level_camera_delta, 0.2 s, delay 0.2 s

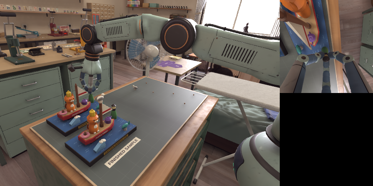R -213 333 691, -14 99 3, -25 -6 97, 11, tips 0 -14 146, 11 7 146, -12 7 146. Base. Camera 433, 3 44 90, 100 -6 0

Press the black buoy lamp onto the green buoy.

R502504502501499499489t500506498i494497497m507495497 B500500500
